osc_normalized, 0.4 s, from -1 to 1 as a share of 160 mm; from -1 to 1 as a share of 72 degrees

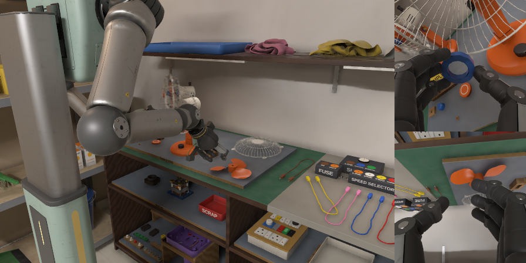R 350 -278 945, 65 0 -76, 0 100 0, 29, tips 0 -24 145, 23 23 147, 0 22 147, -23 23 147. L 479 186 962, 95 6 -30, -20 -65 -74, 39, tips 0 26 144, 23 -21 145, 0 -31 147, -23 -20 145. Base. Camera -455 -885 1369, 72 62 -31, 65 -76 -2

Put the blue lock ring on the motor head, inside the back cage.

[0.000, -0.002, -0.001, 0.000, 0.000, 0.000, 0.53, 0.000, 0.000, 0.000, 0.000, 0.000, 0.000, 0.000, 0.000, 0.000, 0.000, 0.000, 0.000, 0.026, -0.452, 0.251, -0.342, -0.199, 0.061, 0.62, 0.000, 0.000, 0.000, 0.000, 0.000, 0.000, 0.000, 0.000, 0.000, 0.000, 0.000, 0.000, 0.000, 0.000, 0.000]
